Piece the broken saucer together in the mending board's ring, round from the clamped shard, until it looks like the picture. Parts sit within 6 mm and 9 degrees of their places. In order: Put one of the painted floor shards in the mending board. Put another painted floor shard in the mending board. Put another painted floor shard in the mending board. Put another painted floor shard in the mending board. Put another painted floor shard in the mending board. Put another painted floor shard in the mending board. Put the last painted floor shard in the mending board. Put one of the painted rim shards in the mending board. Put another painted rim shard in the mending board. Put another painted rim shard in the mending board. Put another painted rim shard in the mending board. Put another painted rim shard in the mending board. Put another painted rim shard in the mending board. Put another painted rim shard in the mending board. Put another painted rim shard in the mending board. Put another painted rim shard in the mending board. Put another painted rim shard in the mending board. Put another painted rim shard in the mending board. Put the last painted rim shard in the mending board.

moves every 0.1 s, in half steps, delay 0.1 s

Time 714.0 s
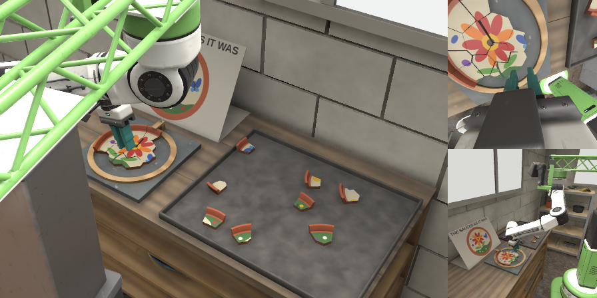C539 R434760565522596481574471439022e385671509

R603498427498536498500
R603498427498536500500
R601500425500536500500
R599500426500536498500e528514555
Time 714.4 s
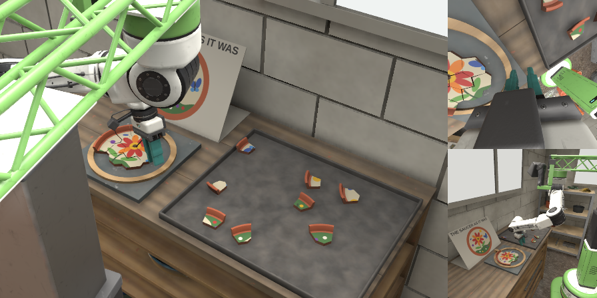C539 R456759549516596476554471421022e386671514

R599502428498534498500e537522566
R601504427498530500500e548538566
R601506425500520500500
R601506425500512500500
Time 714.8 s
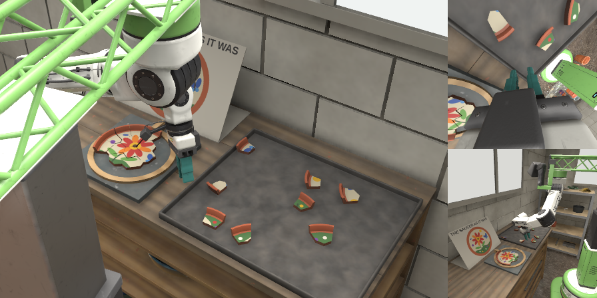C539 R478760533510596472534470411022e394677526

R601508427
R599510428
R590512433
R579514441
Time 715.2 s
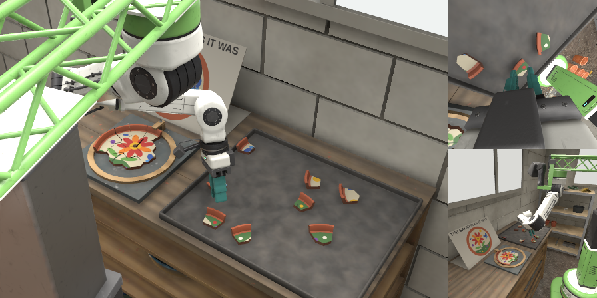C539 R499762517509595472531470410022e409692537

R558526454
R536534467
R516530482
R505520491
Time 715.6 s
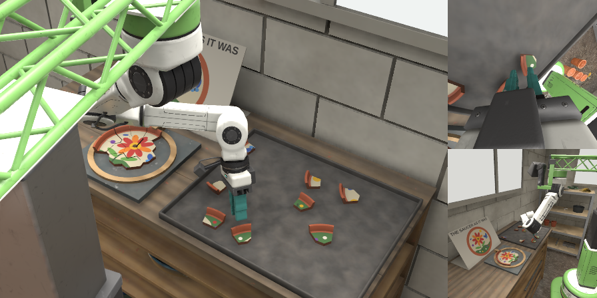C539 R510768508509595472531470410022e422703538

hold
R500502500
hold
hold
R502510498
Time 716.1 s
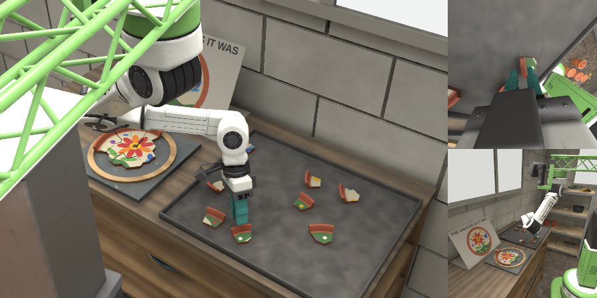C539 R510770508510595472531470410022e423704538

R501518494
R501520494
R501518496
R501514496
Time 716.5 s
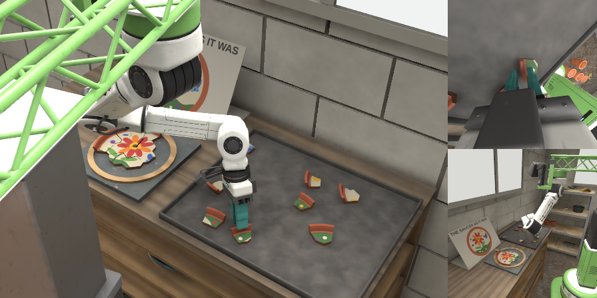C539 R510774507509595472531470410022e424705537

R501510496
hold
hold
R500500500500500500478
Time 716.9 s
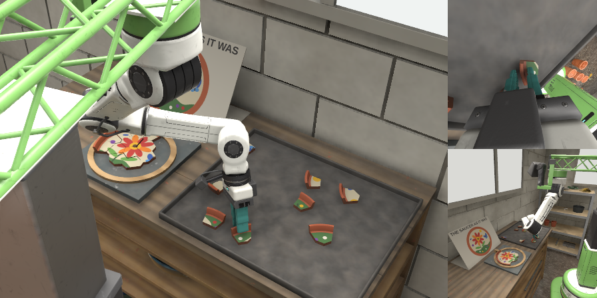C539 R511776506510595472531470410022e424706537

hold
hold
hold
hold
hold
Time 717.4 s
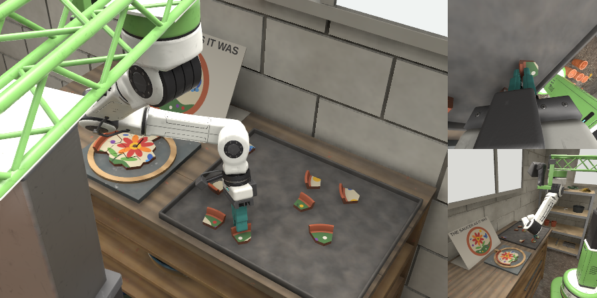C539 R511776506510595472531470410009e424706537

hold
hold
R500490500
R500476500
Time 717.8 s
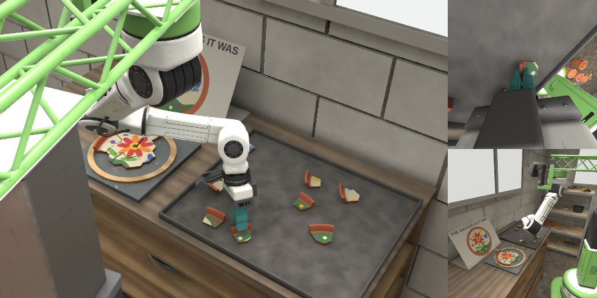C539 R511776506510595472531470410008e424706537

R496454503e490492503
R487436508
R465436521
R440446537
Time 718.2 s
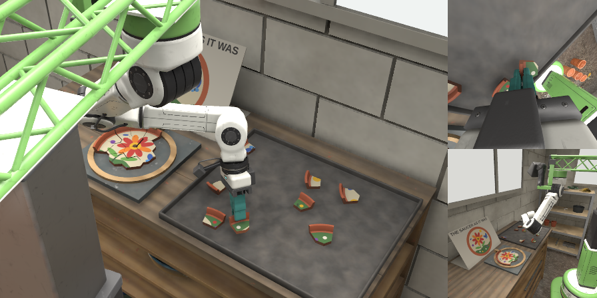C539 R508765508510596472531470410008e422704538

R416464552
R399480560
R392490563498496500500
R392492565500492500500
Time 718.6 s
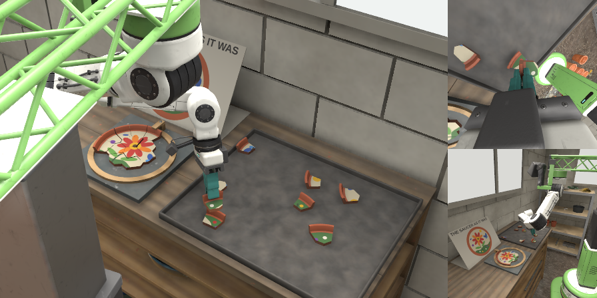C539 R490758519510595472532470410008e405688535

R392494567500478500500
R392494567500462500500
R390496566500448500500
R390498566500442500500
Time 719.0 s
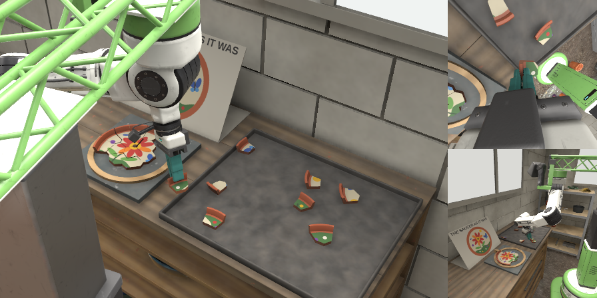C539 R466757534516595474550470419008e389672519

R392502565502440500500
R392502565502438502500
R392504565500438502500
R392506567500438500500
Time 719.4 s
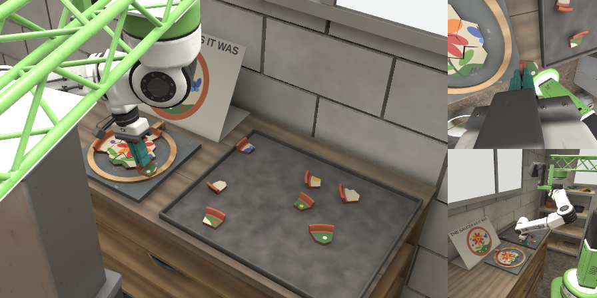C539 R442757548525595484581470449008e382667499

R392508567500438500500
R392508565500438500500e501512478
R396510563500438502500e502512488
R403512560502442502500e504514497
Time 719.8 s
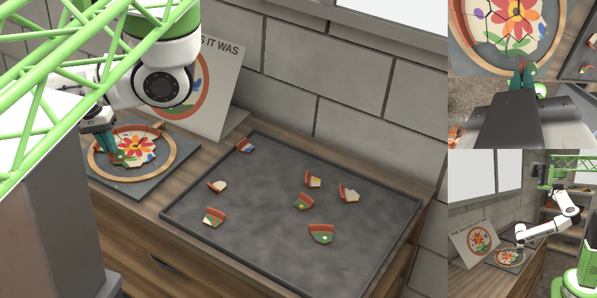C539 R422759561530595495594469486008e381670492

R424522547502452502500e505516505
R448530533500466502500e507522509
R476530517500482500500e507520509
R493522507500494500500e506516503
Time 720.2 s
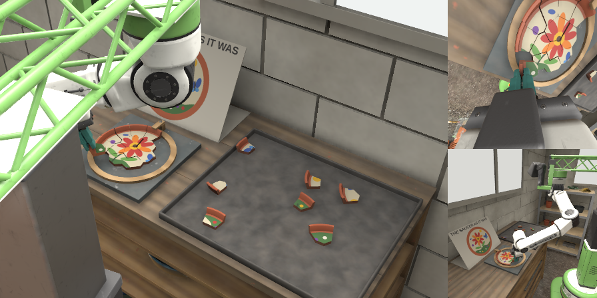C539 R404764572529595506593470521008e382674492

R500512502e503506504
R502504500e500500500
hold
hold
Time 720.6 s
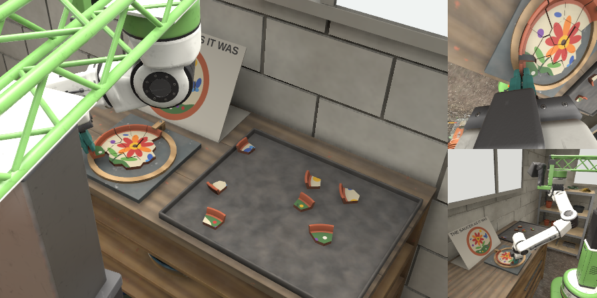C539 R404766572529595507593470522008e383675493

R502500500500500502500
R504502501499500506500
R504506501497500510500
R505508503496500513500
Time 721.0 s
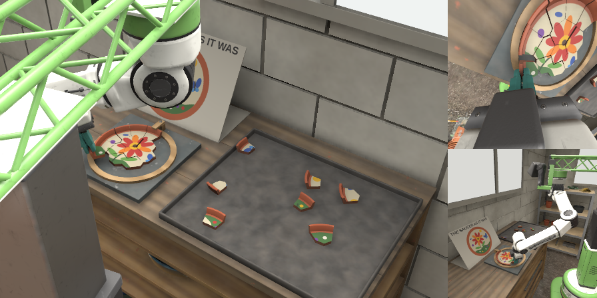C539 R404767572526596506594473523008e383675493

R505506503496500515500
R505506503498500514500
R504508501499500508500
R502510500
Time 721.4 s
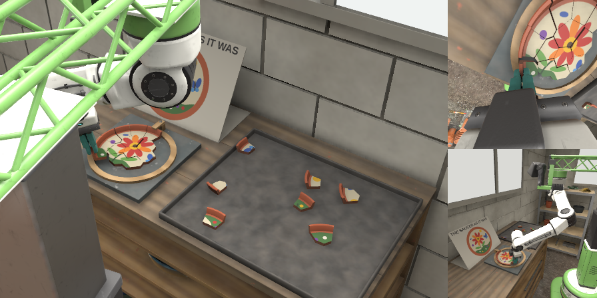C539 R405769573517599504596483523008e383672498

R502510502
R505508503
R506506503500500498500
R502506502503500490500
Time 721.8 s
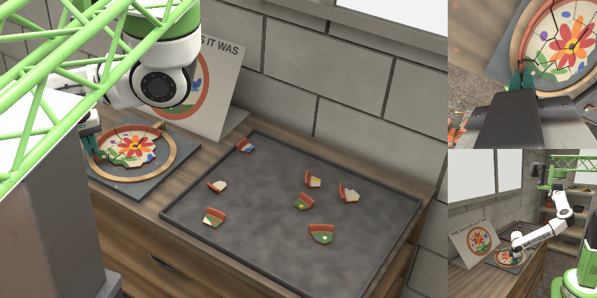C539 R406770573516599504596483523008e383673499

R498506500504500483500
R496506499504500483500
R498506500504500485500
R498506500
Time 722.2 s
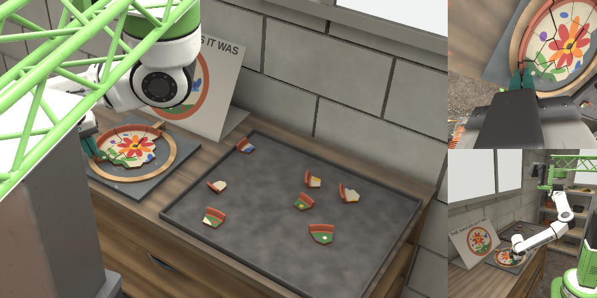C539 R406772573527596506593472522008e384678496

R498504500
hold
hold
R500500500500500500510
R500500500500500500507
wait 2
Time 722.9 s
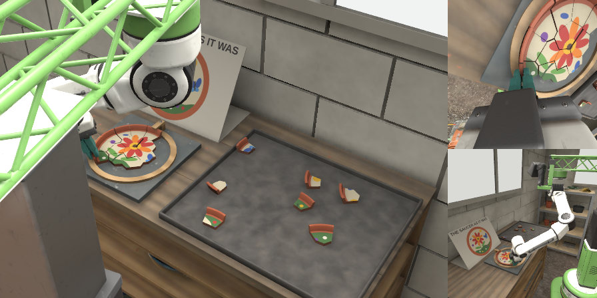C539 R405773574529595507593470522008e385680495

hold
hold
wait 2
R498490498
R496478499500500500508
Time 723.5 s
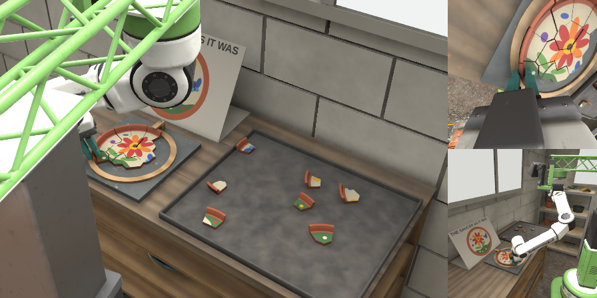C539 R405773574529595507593470522015e385680495

R497460496500498502500e487468492
R507448491e484458488
R536456485499496504500
R570474480497494508500
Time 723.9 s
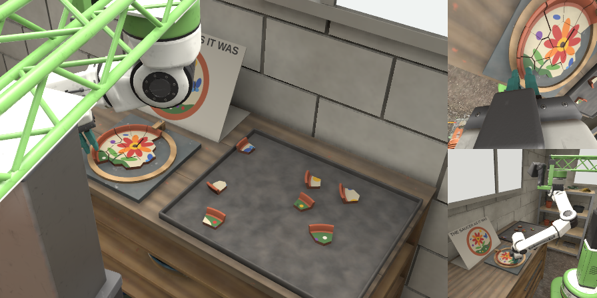C539 R405765573528596507593471523020e383674493

R600486476495492511500
R615488472496490513500e496476531
R621490471496490513500e500480546
R621492473495490511500e508494559
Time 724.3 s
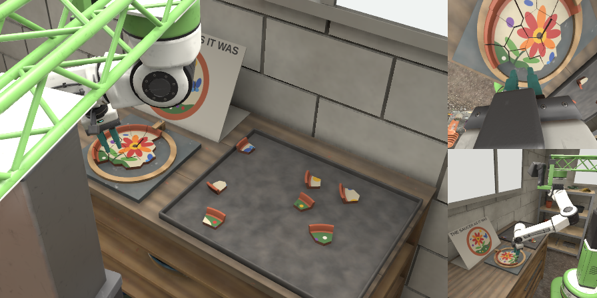C539 R421761568521597506593478528023e381669496

R621494471495490511500
R621496471494490513500
R621496471494488513500
R623496471494488513500
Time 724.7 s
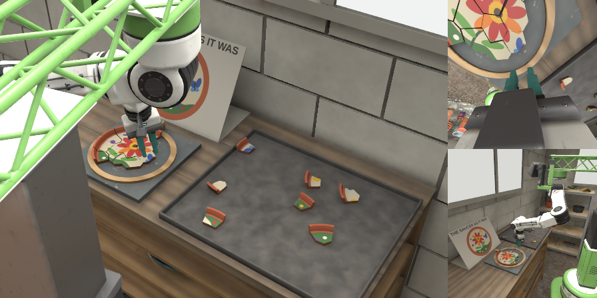C539 R451760561510599504592489536023e385670511

R621498471493490511500
R621498473493490511500e585556601
R621500471494490513500e599556601
R623500471494490513500e612560592
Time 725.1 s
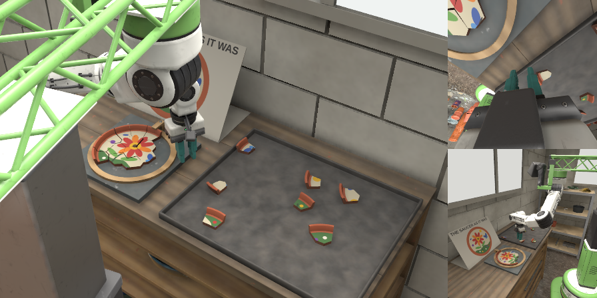C539 R477759555501600500590499544023e399682531

R621502471493488511500e622560578
R621504471493488511500e630556567
R621504471493490511500e637550556
R621504471493492511500e641544543
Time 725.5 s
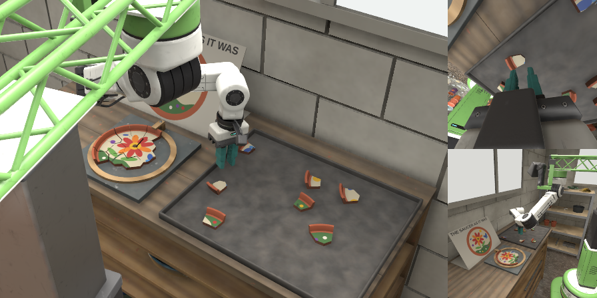C539 R504760549492600495585509551023e425694549

R621506471493490511500e642534533
R621508471493490511500e644506537
R621508471493490509500e644494531
R621508473493490509500e639500511
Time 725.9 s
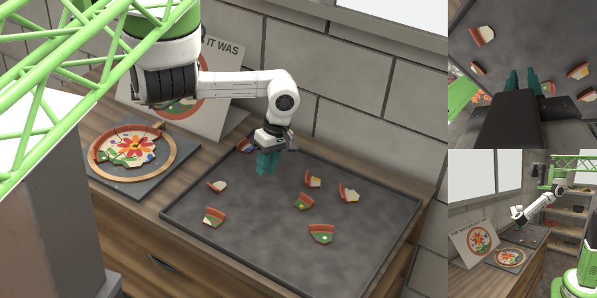C539 R530761543484598489580520557023e457701558

R612510474493490509500e626504495
R596514477495492507500e607502485
R562526481496496503500e568506482
R530534486498498500500e532510485
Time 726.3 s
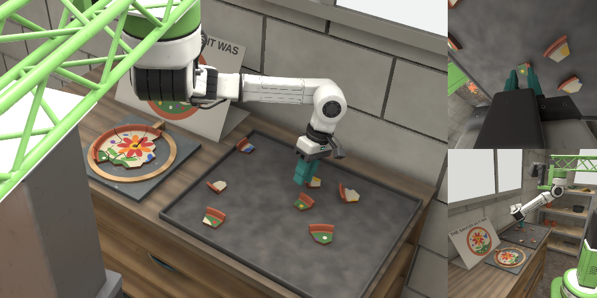C539 R553764537477596482574529561023e485701558

R509530493
R501520496
R498510498
hold
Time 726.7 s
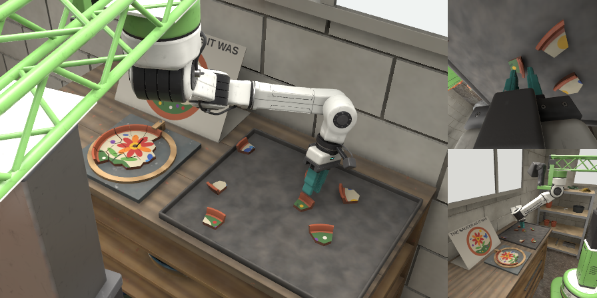C539 R557770534477595481573530561023e489703555

hold
hold
R496508501
R494518499
R494522497
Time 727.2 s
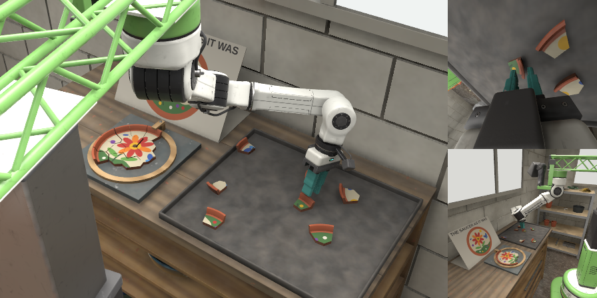C539 R557771534477596481573530561023e489703555

R495518497
R495514497
R498510498
hold
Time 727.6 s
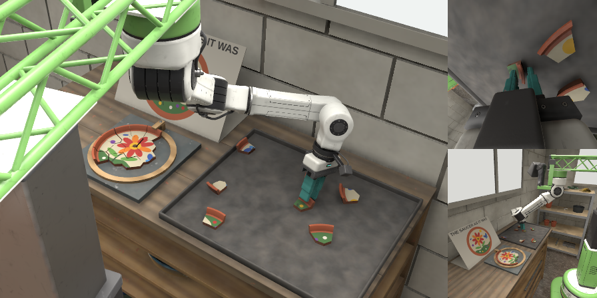C539 R556775534477596481573530561023e488705554

R500502500
R500500498500500500477
hold
hold
hold
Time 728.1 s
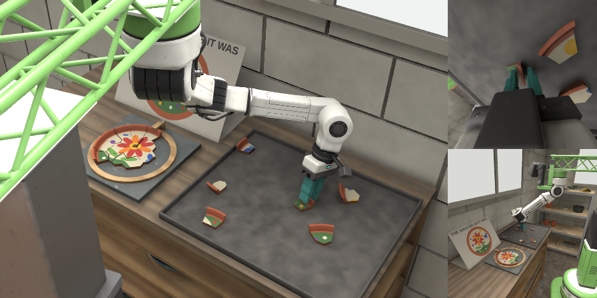C539 R556776534477595481573530561023e488706553

hold
hold
hold
hold
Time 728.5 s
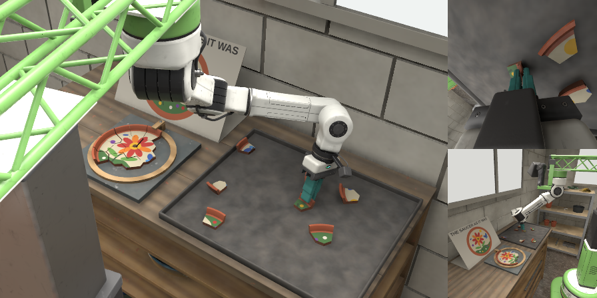C539 R556776534477595481573530561008e488706553

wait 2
Re497508494
Re493524479
Re491538465
Re493542461
